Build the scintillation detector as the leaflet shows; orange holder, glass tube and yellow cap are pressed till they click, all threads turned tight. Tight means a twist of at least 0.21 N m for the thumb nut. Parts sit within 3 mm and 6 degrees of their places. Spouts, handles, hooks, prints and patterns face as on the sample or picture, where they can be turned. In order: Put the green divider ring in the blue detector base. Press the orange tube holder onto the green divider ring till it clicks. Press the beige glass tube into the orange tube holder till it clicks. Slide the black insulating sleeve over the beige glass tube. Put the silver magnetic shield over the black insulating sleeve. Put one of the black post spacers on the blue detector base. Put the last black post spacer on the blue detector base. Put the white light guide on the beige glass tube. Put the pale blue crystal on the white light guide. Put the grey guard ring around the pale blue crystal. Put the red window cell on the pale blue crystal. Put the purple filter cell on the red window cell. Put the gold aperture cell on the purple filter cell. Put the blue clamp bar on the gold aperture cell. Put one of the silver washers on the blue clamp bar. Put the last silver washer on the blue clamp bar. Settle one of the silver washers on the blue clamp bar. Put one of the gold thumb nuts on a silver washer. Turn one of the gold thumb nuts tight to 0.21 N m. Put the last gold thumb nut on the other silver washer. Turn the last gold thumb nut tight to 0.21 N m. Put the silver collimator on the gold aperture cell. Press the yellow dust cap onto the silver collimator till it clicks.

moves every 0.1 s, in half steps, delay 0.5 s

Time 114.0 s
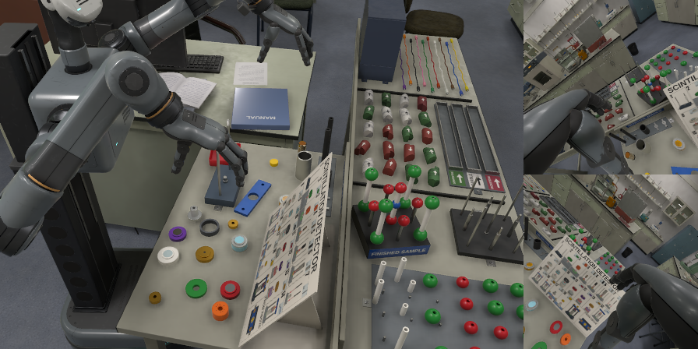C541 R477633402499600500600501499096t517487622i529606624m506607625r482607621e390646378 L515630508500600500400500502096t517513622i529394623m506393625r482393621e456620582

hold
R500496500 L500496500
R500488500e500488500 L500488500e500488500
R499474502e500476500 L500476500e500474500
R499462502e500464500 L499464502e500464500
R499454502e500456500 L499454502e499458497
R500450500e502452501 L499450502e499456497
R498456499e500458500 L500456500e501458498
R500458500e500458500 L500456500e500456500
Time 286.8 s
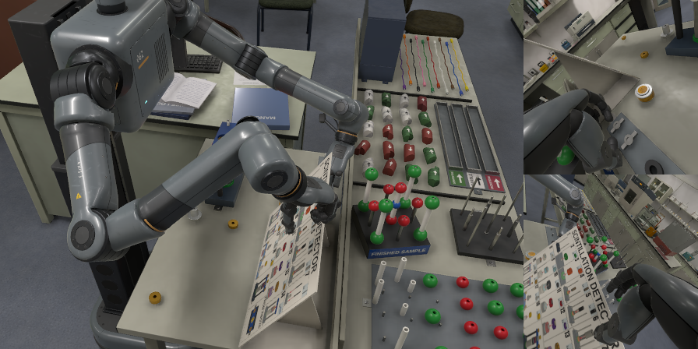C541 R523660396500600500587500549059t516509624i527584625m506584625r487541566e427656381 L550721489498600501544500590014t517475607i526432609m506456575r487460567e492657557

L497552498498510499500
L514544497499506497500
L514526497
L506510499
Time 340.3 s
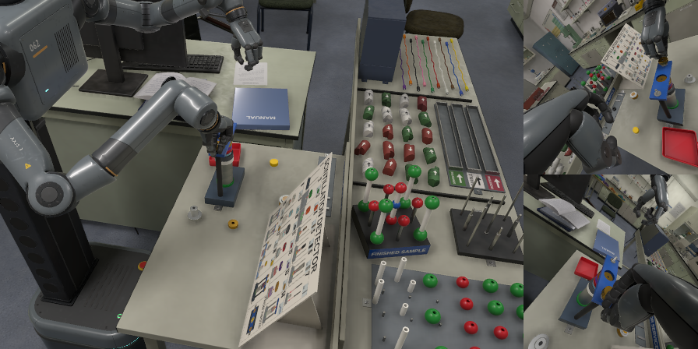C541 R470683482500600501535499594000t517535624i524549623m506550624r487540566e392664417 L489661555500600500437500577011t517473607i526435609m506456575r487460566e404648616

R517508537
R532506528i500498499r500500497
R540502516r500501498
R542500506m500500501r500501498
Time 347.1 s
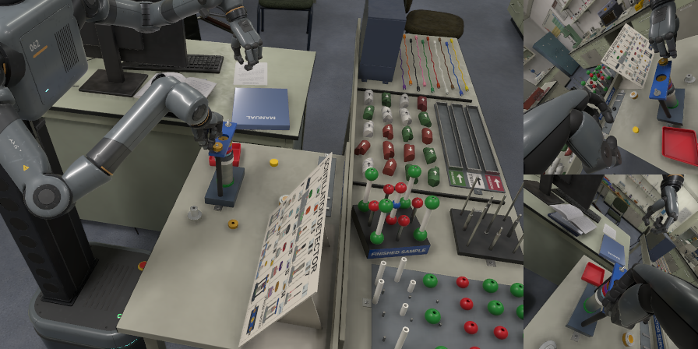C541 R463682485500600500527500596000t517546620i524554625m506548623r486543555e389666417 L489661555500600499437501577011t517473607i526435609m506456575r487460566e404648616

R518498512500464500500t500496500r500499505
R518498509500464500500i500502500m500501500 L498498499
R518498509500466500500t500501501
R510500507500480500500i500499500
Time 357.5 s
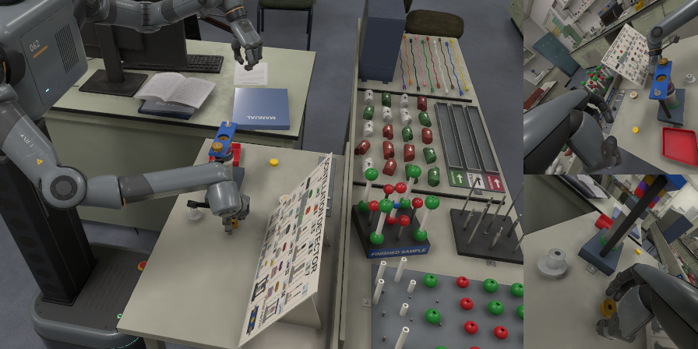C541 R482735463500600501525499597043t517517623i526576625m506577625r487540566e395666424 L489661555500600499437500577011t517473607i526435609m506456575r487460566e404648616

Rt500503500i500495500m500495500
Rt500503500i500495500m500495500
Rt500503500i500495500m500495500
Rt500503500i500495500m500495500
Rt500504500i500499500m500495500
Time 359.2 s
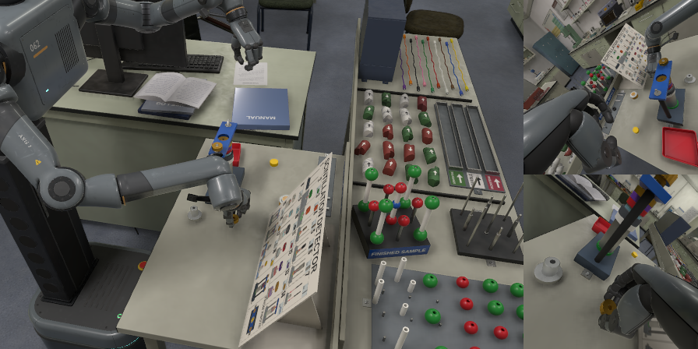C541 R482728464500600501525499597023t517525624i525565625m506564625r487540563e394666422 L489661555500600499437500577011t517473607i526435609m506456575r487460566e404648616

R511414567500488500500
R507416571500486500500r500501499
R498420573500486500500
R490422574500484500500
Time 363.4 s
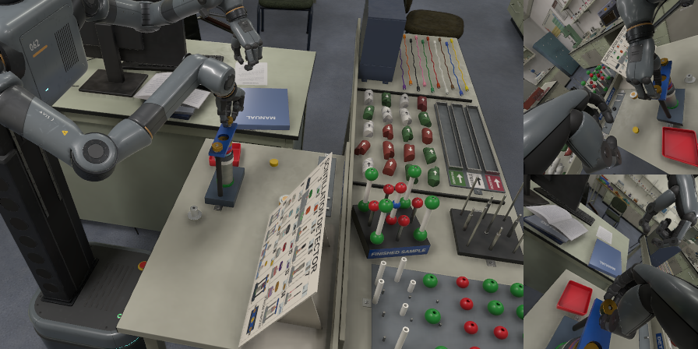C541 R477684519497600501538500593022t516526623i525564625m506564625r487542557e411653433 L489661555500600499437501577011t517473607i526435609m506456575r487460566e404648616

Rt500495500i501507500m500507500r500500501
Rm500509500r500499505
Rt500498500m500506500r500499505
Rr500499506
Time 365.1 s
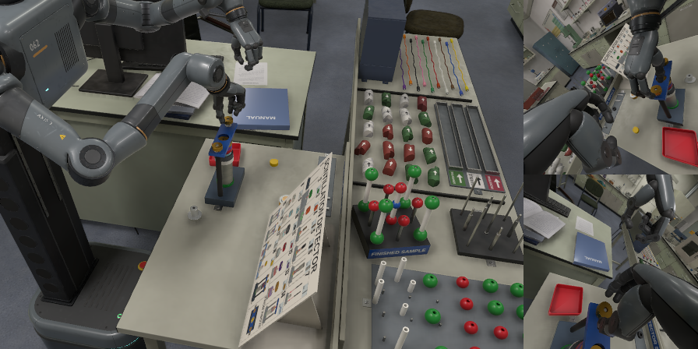C541 R476679519498600502553499585035t517521624i526572625m506572625r487540566e409655432 L489661555500600499437500577011t517473607i526435609m506456575r487460566e404648616

R493502481498498499500t500504500i499493499m500495500
R494504484t500504500i499493499m500495500
R495516490t500505500i499494500m500494500
R499528497t500505500i500496500m500494500
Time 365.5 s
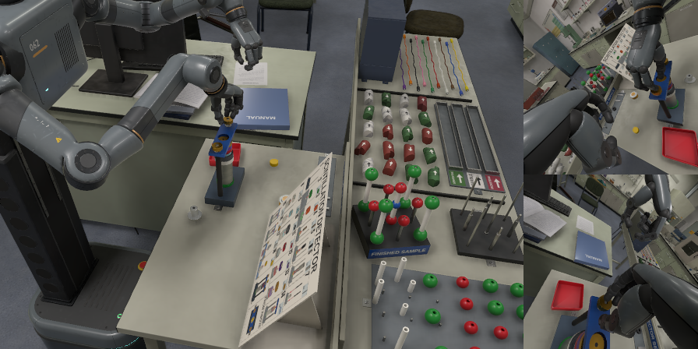C541 R475679515499600501553500585022t517526624i525563625m506566625r487540566e407655429 L489661555500600499437500577011t517473607i526435609m506456575r487460566e404648616

R506522506t500505500i500497500m500494500
R506508513t500505500m500494500
R491504521t500505500m500497500
R477504525t500505500
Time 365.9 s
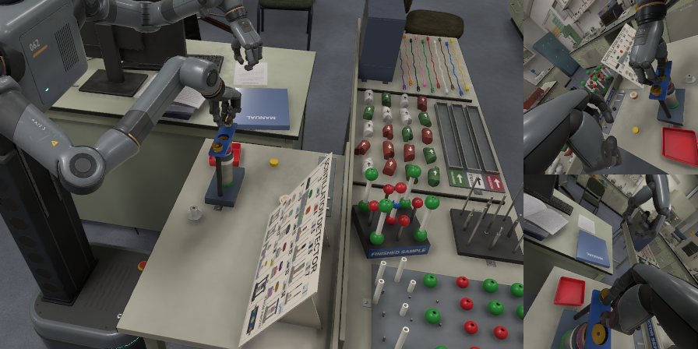C541 R474680511500600501552500585010t517531624i524555625m506560625r487540566e406656426 L489661555500600499437501577011t517473607i526435609m506456575r487460566e404648616

R467504536t500503499
R467504543t500506498i500499499m500503501r500500499
R481506547i500498499r500500497 L497500508
R501508546
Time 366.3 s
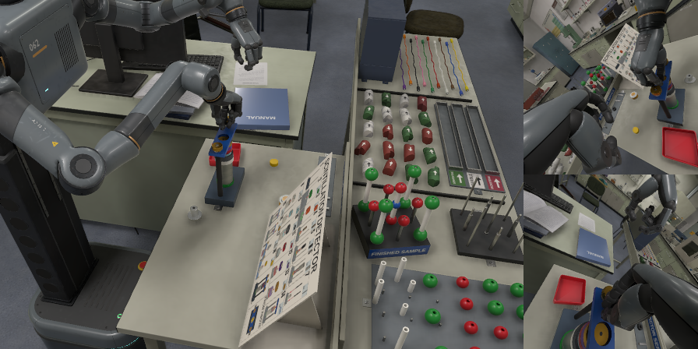C541 R475683512500600500552500585000t517536624i524549624m506550624r487540566e405657427 L489661555500600500437500577011t517473607i526435609m506456575r487460566e404648616

R522508536r500500497
R535506520t500505499m500504503r500501498
R541500507r500501498 L503500495
R540498500i500497499m500500501
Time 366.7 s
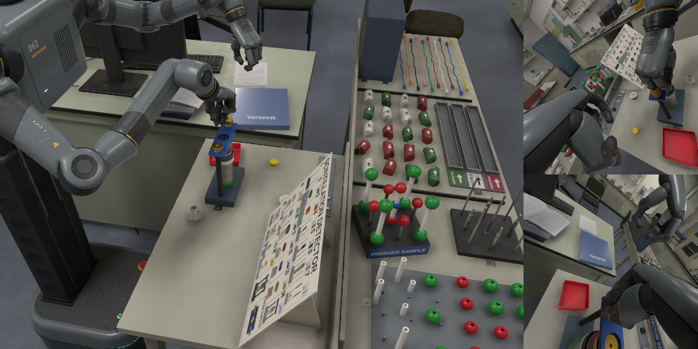C541 R469683518500600501553499585000t517538624i524550624m506544621r487540566e405658428 L489660554500600500437500578011t517473607i526435609m506456575r487460566e404648616

R538498489i500496499 L500500496
R539498477t499509497i500494498m500497499
R531502463t499514494i499489496m500494497r500500499
R517504451t500513494i499488495m500494496r500500497
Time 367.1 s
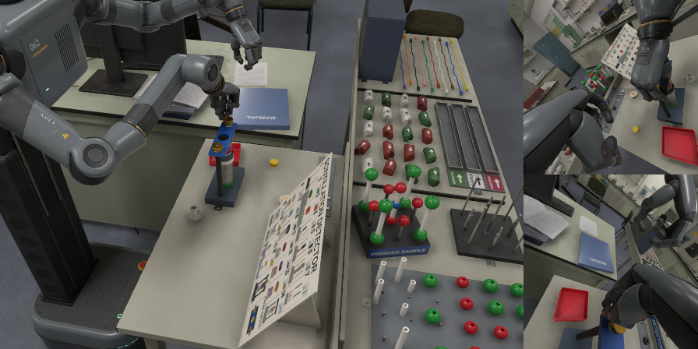C541 R473684525499600500552500586000t517539624i524551625m506549623r487541562e408657435 L489661556500600499437501577011t517473607i526435609m506456575r487460566e404648616

R502504449
R490504453t501512495i499487495r500501497
R480500465t502514494i499486495m500493497 L496496500
R471498479i499487495m500495497r500501498 L497498505
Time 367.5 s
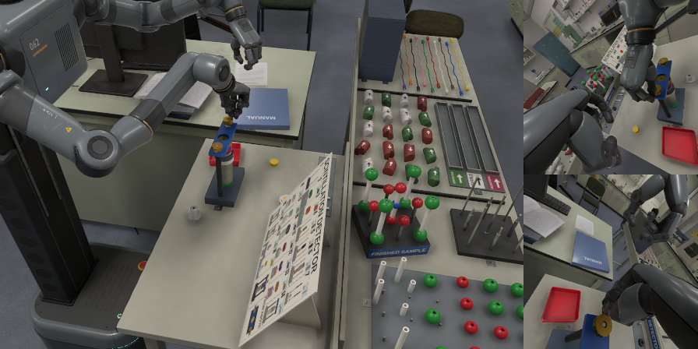C541 R481683524499600500552500586000t519544622i524554626m506548624r487541561e411654437 L489661556500600499436501577011t517473607i526435609m506456575r487460566e404648616

R463500495
R457500511t501513494i499488495m500496497
R456498524t502515493 L496498502
R461498534 L496498507
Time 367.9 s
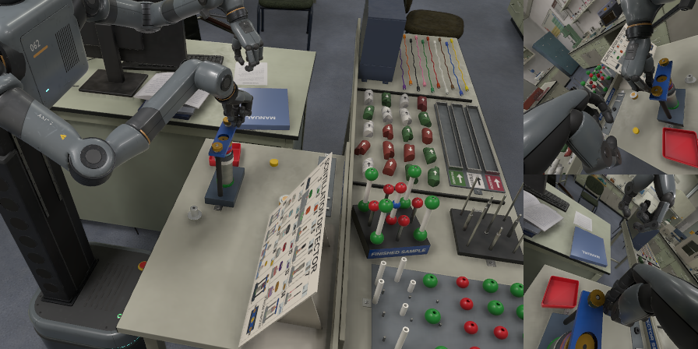C541 R482684514500600501552500585000t518545622i524554626m506547623r487542558e409654432 L489661554500600500437500578011t517473607i526435609m506456575r487460566e404648616

R471502541
R477506542t501508497i499492497m500501500r500501498
R492506538t499499500i500497499m500507504 L503502499
R506506535t499498500i500498499r500500501
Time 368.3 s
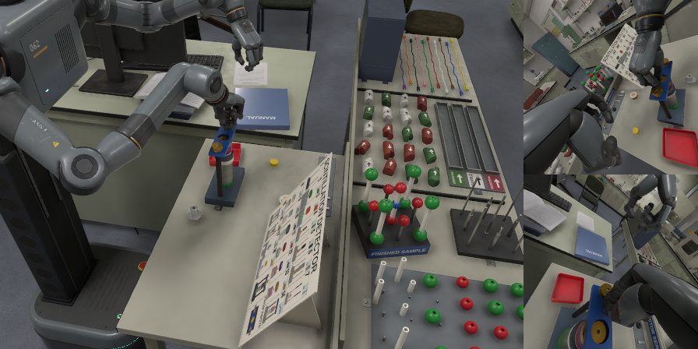C541 R475684511500600500553500585000t517543622i524551625m506546622r486543557e405657427 L489661554500600500437500578011t517473607i526435609m506456575r487460566e404648616

R523506527r500499503 L504500498
R536504518m500507504r500498504
R545502508r500499504
R548502495t499499500 L502502497
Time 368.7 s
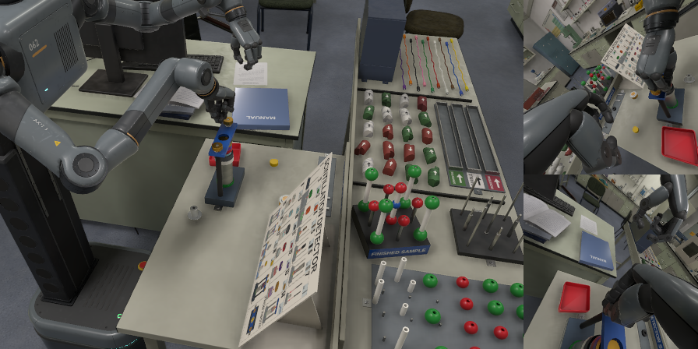C541 R469683519500600500552500585000t518543622i524553625m506543620r486543556e405658429 L488661555500600499437501577011t517473607i526435609m506456575r487460566e404648616

R541502484i500495499m500502502r500500502
R533502474t499501499i500496499m500501500 L500500496
R524502463t499507497i499492497m500496498
R512504455t500511495i499488495m500493496r500500498 L500500496
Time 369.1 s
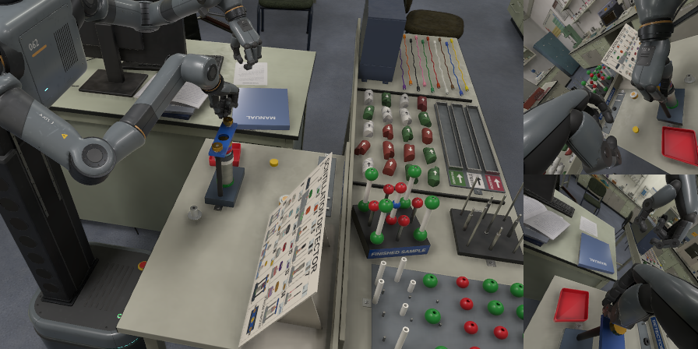C541 R472684525499600500552500586000t518542622i524553625m506545621r487542558e408657435 L488660555500600499437501577011t517473607i526435609m506456575r487460566e404648616

R500504452i499489495
R492504457t501507496i499490496m500495497r500501497
R492500476t501508496i499488496m500494497r500501497
Rt501510496m500495497 L496498502
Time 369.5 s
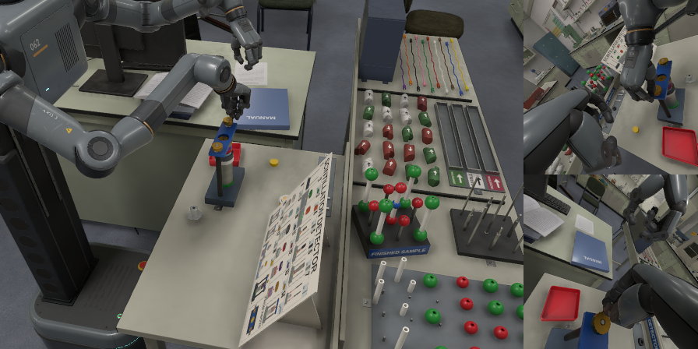C541 R481684523499600500552500586000t519545621i524555626m506549624r487542561e411654437 L489661556500600499437501577011t517473607i526435609m506456575r487460566e404648616

Ri499488495
R496500502t501511496i499488495 L500500504
R494500501t501512495
R483500494 L497498501
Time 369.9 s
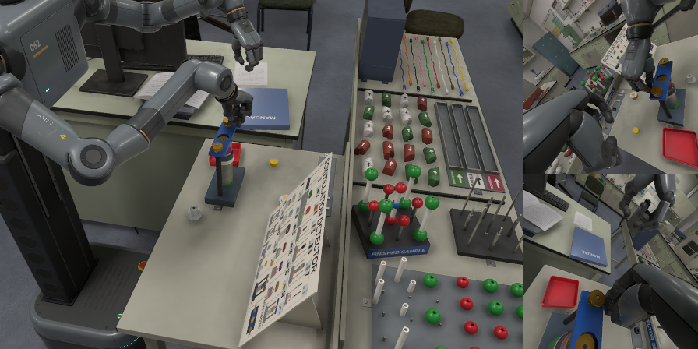C541 R482684514500600501552500585000t518546620i524555625m506548623r487542558e409655432 L489661554500600500437500578011t517473607i526435609m506456575r487460566e404648616

R469500489m500495497
R459500497t500505499i499492497m500498499r500501498
R454500513t499496501i500496499m500502501
R453500529t499496501i500498500m500503501r500500501
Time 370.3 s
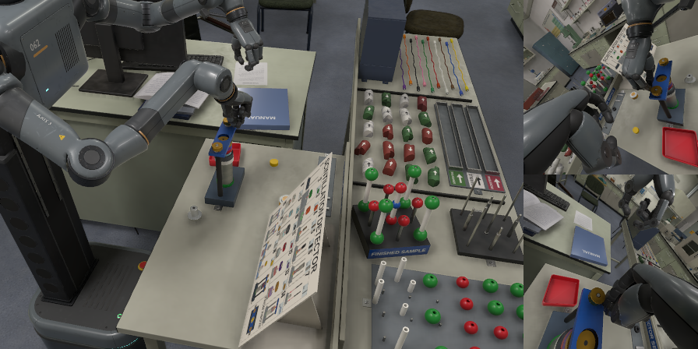C541 R482684514500600500552500585000t518546621i524554625m506547623r486543557e409655431 L489661555500600499437500578011t517473607i526435609m506456575r487460566e404648616

R460500541i500499500r500499503
R471502545t499498500i500500499r500498504
R481506545i500499499r500499504
R497508541t499499500m500507504r500499503
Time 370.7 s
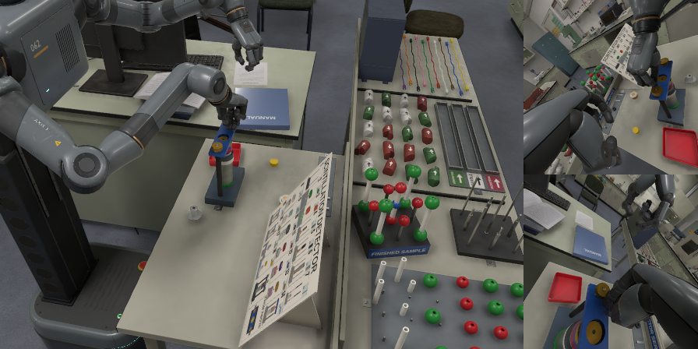C541 R477684511500600500553500585000t517544621i524552625m506547623r486543556e406656428 L489661554500600500437500578011t517473607i526435609m506456575r487460566e404648616

R513508535 L504502498
R530506524t499499500m500507504
R541504514t499498500 L504502500
R544500502 L503500499
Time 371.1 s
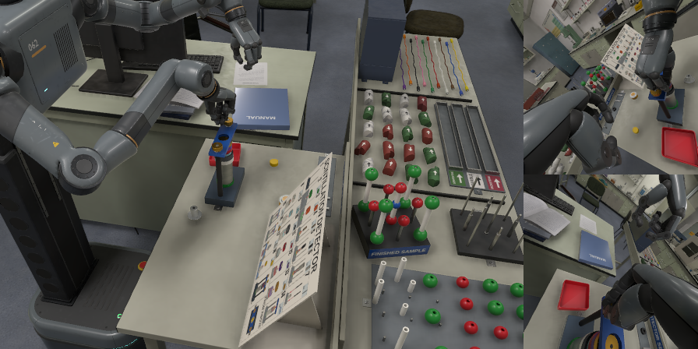C541 R470683518500600500552500585000t518541622i524553625m506543620r487542558e404659429 L488660555500600500437501577011t517473607i526435609m506456575r487460566e404648616

R541500496t500499500i500496499m500499500 L500500496
R538500482t499506498i500494498m500497498
R532500468500502500500t499512496i499490496m500493496r500500499
R520502458t500513496i499488496m500493496r500501498
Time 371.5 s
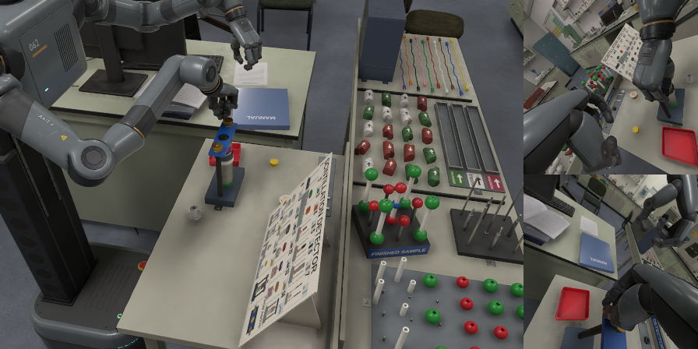C541 R473684525499600500552500586000t518541621i524553625m506548623r487541561e407658434 L489661555500600499437501577011t517473607i526435609m506456575r487460566e404648616

R508504455i499488495r500501497
R493504455t501510496i499487495
R487500461500496500500r500501498 L497498501
R497480472500484500500t501509496i499486495r500501498
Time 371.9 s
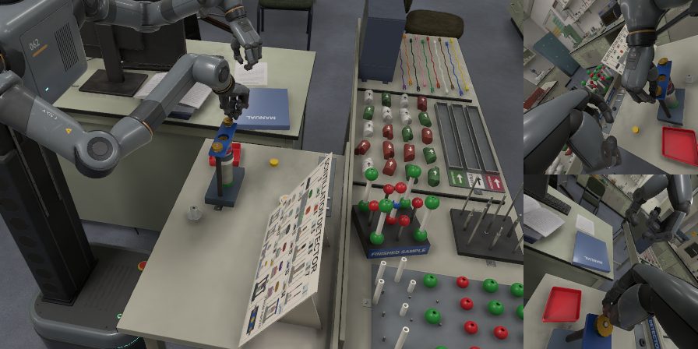C541 R480684524499600500552500586000t519545620i524554625m506549624r487541561e411655438 L489661555500600499437501577011t517473607i526435609m506456575r487460566e404648616

R505464482500470500500t501509496i499489495
R502470497500462500500t500501500i500497498m500503499r500499501 L498500503
R494488513500462500500t499484503i501512500m500516501r500499505
R487498520500462500500t499472503i502521499m500528502r500498509
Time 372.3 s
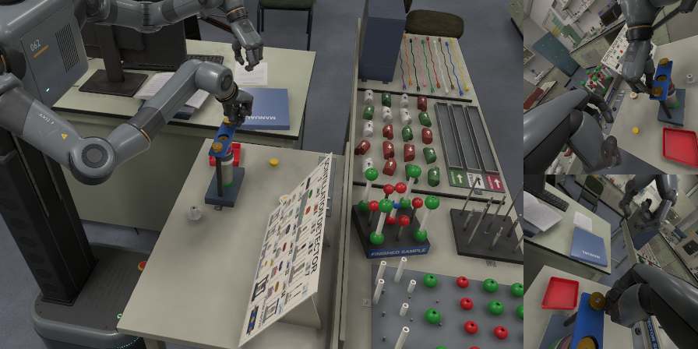C541 R482685515499600501553500585000t518548620i524554625m506548623r487542558e409655433 L489661554500600499437500577011t517473607i526435609m506456575r487460566e404648616

R484498518500462500500t499471504m500523502
R485498516500462500500t500482501i501513499m500514500r500499505
R485498516500464500500m500505500r500499503 L499498497
R485498516500464500500i500502500
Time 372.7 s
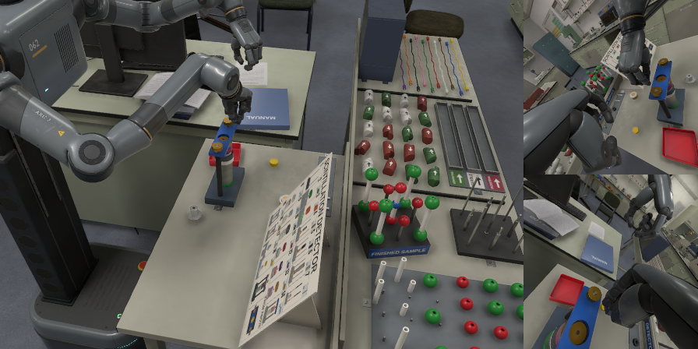C541 R482680512499600501533500595000t518547620i524555625m506549623r486542557e411651430 L489661555500600500437500577011t517473607i526435609m506456575r487460566e404648616

R486500515499466502500
R492500509499478502500
hold
hold
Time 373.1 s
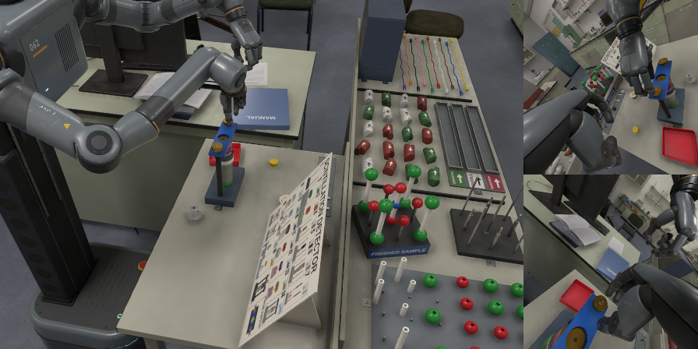C541 R479679516500600501505500600040t517519624i526575624m506575624r487541566e414648434 L489661555500600499437500577011t517473607i526435609m506456575r487460566e404648616

hold
hold
R500510500t500501500i500499500m500499500
R500522500t500505499m500498499r500500499
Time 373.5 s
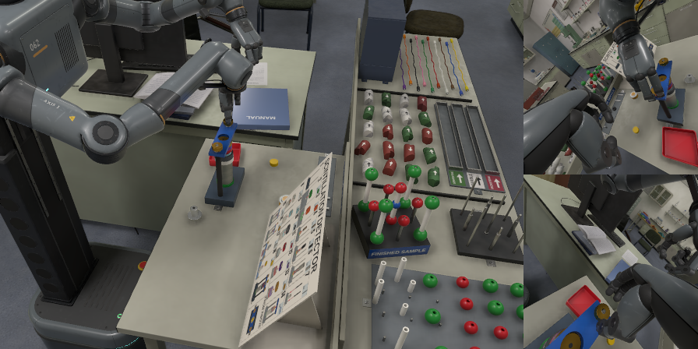C541 R476679519499600500485500599042t517517623i526576624m506576625r487540567e417645439 L489661555500600499437500577011t517473607i526435609m506456575r487460566e404648616

R500526500t500501500m500499500
R500522500
R500514500501500498500
Rr500500501
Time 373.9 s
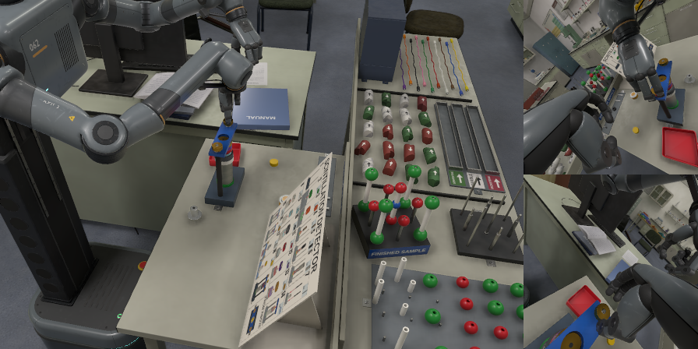C541 R477679519499600500485500599042t517517623i526576624m506576625r487540567e417645439 L489661555500600499437500577011t517473607i526435609m506456575r487460566e404648616

hold
Rt500502500i500498500m500497500
Rt500505500i500496500m500495500
Rm500495500
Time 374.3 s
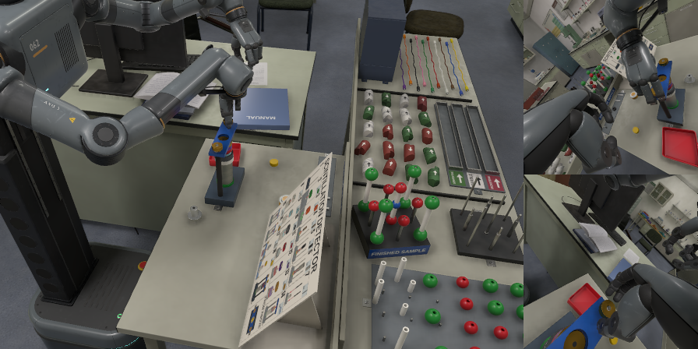C541 R477684519499600500485500599040t517519623i526575624m506575625r487540566e416646440 L489661555500600499437500577011t517473607i526435609m506456575r487460566e404648616

Rt500504500i500496500m500495500
R498500499t500503500i500496500m500495500
Rt500503500i500496500m500495500
Rt500504500i500496500m500495500
Rt500499500i500496500m500495500
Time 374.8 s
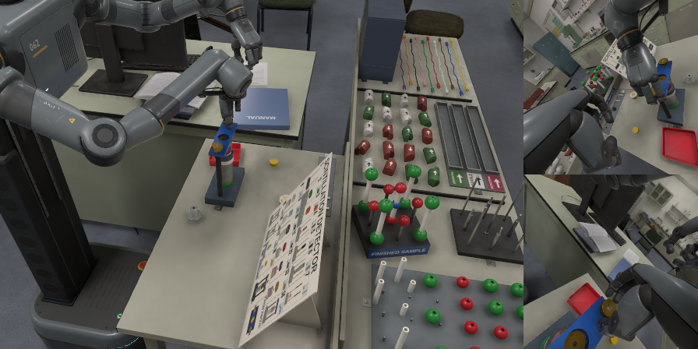C541 R477685519500600501485499599035t517521623i526573624m506572625r487540567e416647439 L489661555500600499437500577011t517473607i526435609m506456575r487460566e404648616

Ri500496500m500499500
Ri500496500m500500499
Rt500502500i500501500m500498499
Rt501518496i500494498m500490497r500500498
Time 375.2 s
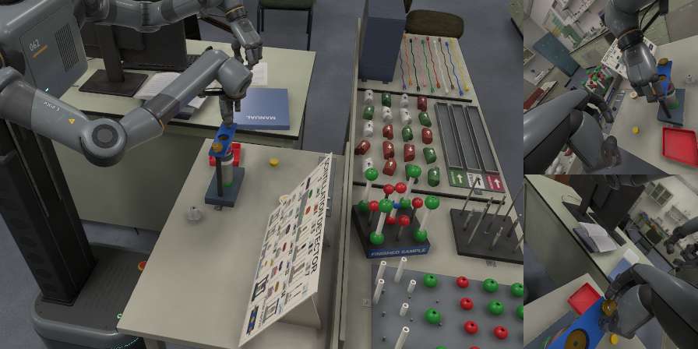C541 R477685519500600501485499599026t517524624i525568624m506566625r487540567e416647439 L489661555500600499437500577011t517473607i526435609m506456575r487460566e404648616

Rt503531490i499487496m500484494r500500497
Rt503532489i499485495m500484493
R500500500500502500500t504532488i499484495m500482492r500500497
R500500500500514500500r500500497
R500500500500528500500r500500497
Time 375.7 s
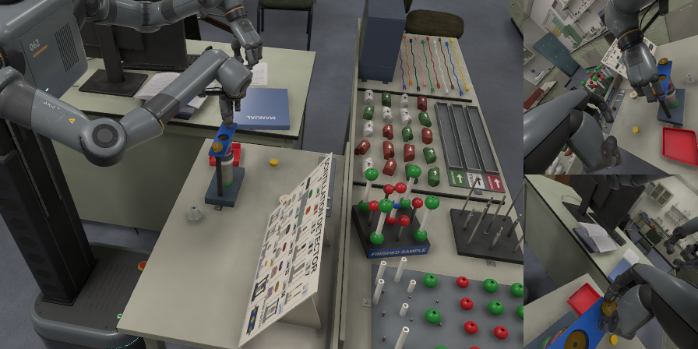C541 R476685519500600501485499599025t517523624i525565625m506565625r487540567e416647439 L489661555500600499437501577011t517473607i526435609m506456575r487460566e404648616

R500500500500534500500t504531489i499485495m500483493r500500497
R500500500500536500500
R500500500500536500500m500483492r500500497 L500500500
R500500500500536500500
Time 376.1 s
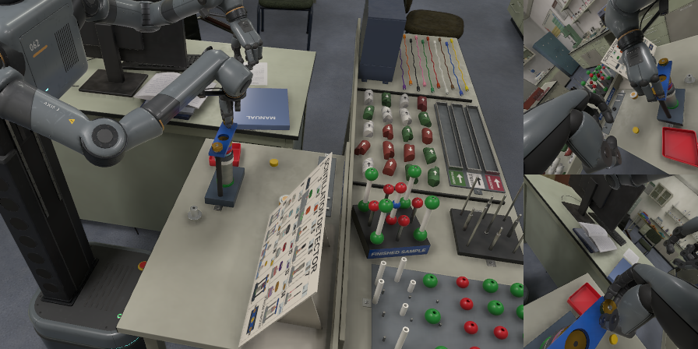C541 R477685519500600501486499599020t516527623i525564624m506563625r487540564e416647439 L489661555500600499437500577011t517473607i526435609m506456575r487460566e404648616

R500500500500534500500
R500500500500534500500t504531488r500501499
R500500500500534500500
R500500500500534500500
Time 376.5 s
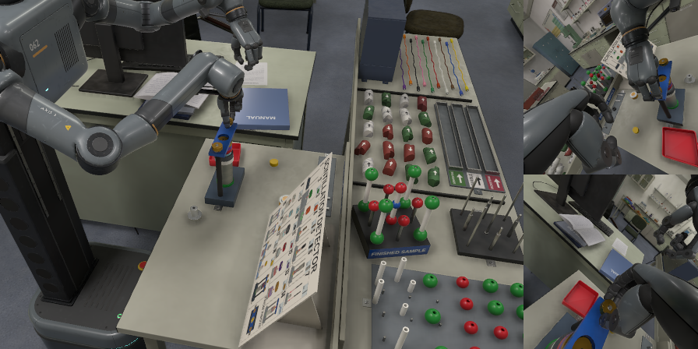C541 R477685519500600501509500600020t516527623i525564624m506563625r487540560e413650435 L489661555500600499437500577011t517473607i526435609m506456575r487460566e404648616

R500500500500534500500r500501499
R500498500500536500500
R500498500500536500500
R500500500500534500500
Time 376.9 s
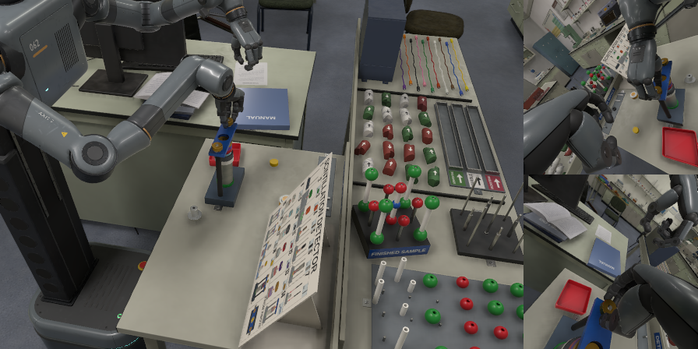C541 R477685519499600501534500594020t516526623i525564624m506563625r487540558e410654433 L489661555500600499437500577011t517473607i526435609m506456575r487460566e404648616

R500500500500534500500
R500500500498534499500
R500498500498534499500e496506509
R501498498500536500500
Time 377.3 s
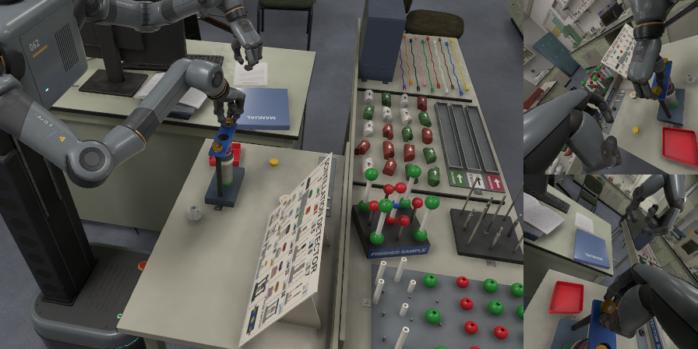C541 R477685519499600501557500582020t516527623i525564624m506563625r487542557e407657433 L489661555500600499437500577011t517473607i526435609m506456575r487460566e404648616

R501500498500536500500
R500498500500534500500
R501498498500534500500
R501498498500534500500e507496512
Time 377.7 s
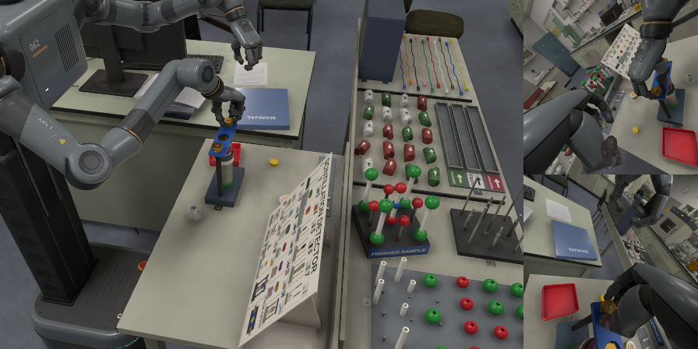C541 R477685519499600501574500567020t516527623i525564624m506563625r487542557e405661435 L489661555500600499437500577011t517473607i526435609m506456575r487460566e404648616

R500498500500534500500e517484504
R500498500500534500500e521478501
R500498500500534500500e520478506
R500498500500536500500e521476509
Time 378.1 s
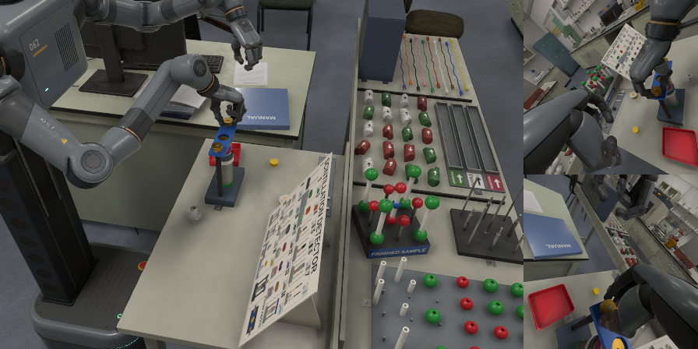C541 R477685519500600501590500543020t516527623i525564624m506563625r487542557e404662438 L489661555500600499437500577011t517473607i526435609m506456575r487460566e404648616

R500498500500536500500e520478513
R500498500500534500500
R500498500500534500500e515486521
R500498500499534502500e520478517
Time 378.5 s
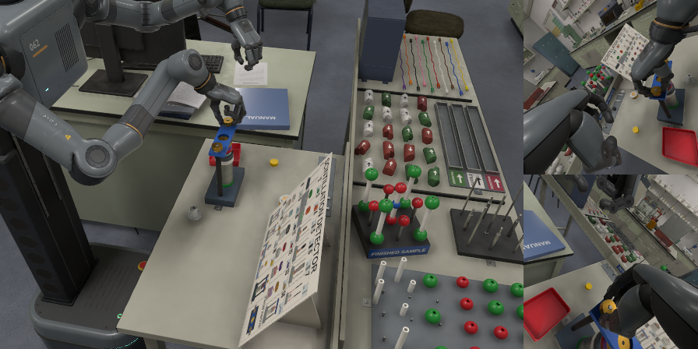C541 R477685519500600501598500519020t516527623i525564624m506563625r487542557e406660439 L489661555500600499437500577011t517473607i526435609m506456575r487460566e404648616

R500498500499534502500t505533487m500482491r500501500e520474517
R500498500500534500500t505536484i499482493m500480489e519474519
R500498500500534500500t506538483m500479489e517474521
R500496500500532500500t506542480i498479492m500477488e516476520
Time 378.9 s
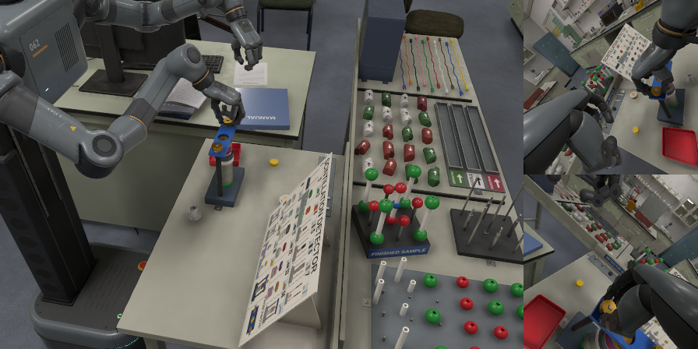C541 R477685519500600501600500493020t516527623i525564624m506563625r487542557e410657442 L489661555500600499437500577011t517473607i526435609m506456575r487460566e404648616

R500496500500520500500
R500496500500508500500i498480492
hold
hold
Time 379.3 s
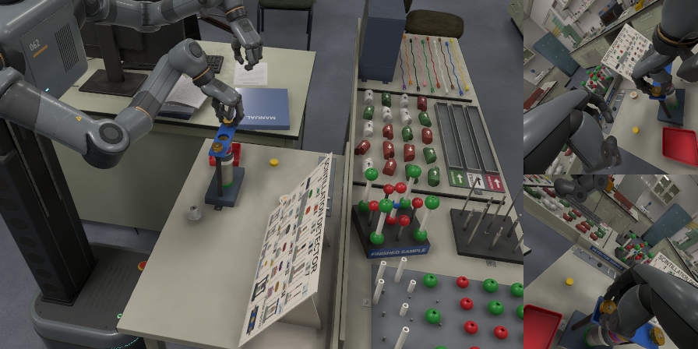C541 R477685519499600500595501467020t516527623i525564624m506563625r486542557e414652446 L489661555500600500437500577011t517473607i526435609m506456575r487460566e404648616

Rt503523493i499490497m500488495
Rt499500500i500499500m500499500
Rt500499500i500501500m500501500
R500498500t500499500i500502500m500501500
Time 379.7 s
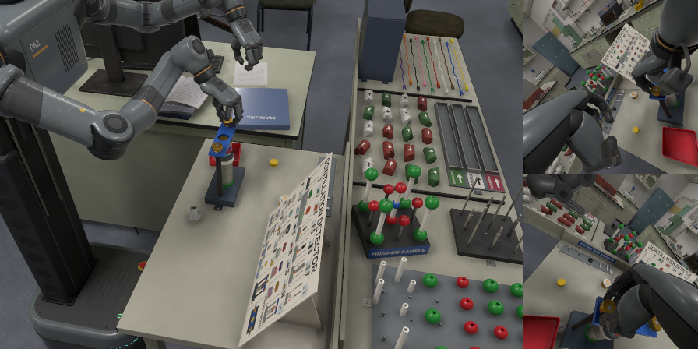C541 R477685519499600500588501453020t516527623i525563624m506563625r486543557e416649449 L489661555500600499437500577011t517473607i526435609m506456575r487460566e404648616

Rt500499499m500502499
Rt500499499i500503499m500502499
Rt501494499i501508500m500509499r500499504
Rt501492500i501510500m500511500r500498506
Rt501495500m500509500r500498507
Rt500498501m500504500r500499505
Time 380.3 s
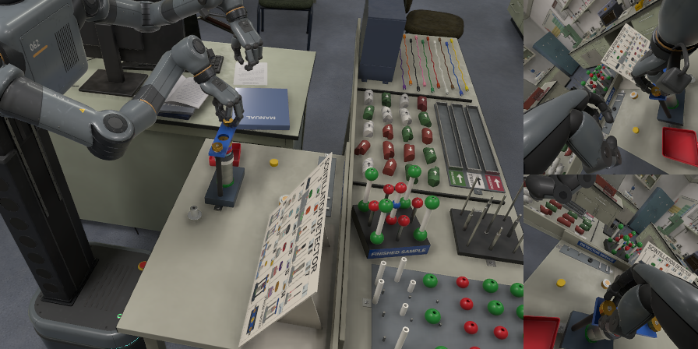C541 R477685519499600500588501453025t516524624i525565625m506565625r486543557e416649449 L489661555500600499437500577011t517473607i526435609m506456575r487460566e404648616

Rr500500504
hold
R500500500500478500500t500501500e506486473
R500500500500438500500
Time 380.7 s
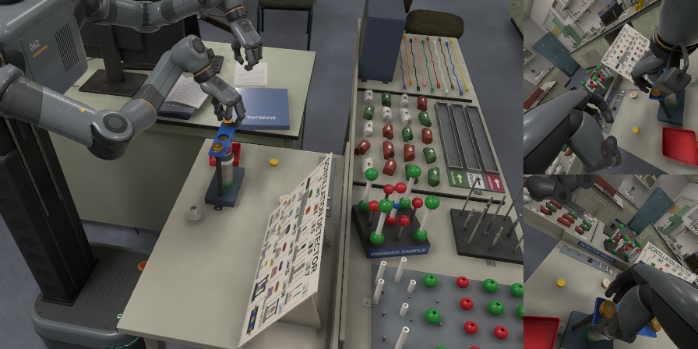C541 R477684519499600500588501453040t517518623i526574624m506574625r487541561e416649449 L489661555500600499437500577011t517473607i526435609m506456575r487460566e404648616

R499500497500412500500e498478411
R500500496502402501500
R499498497502400501500
R500500500500400500500
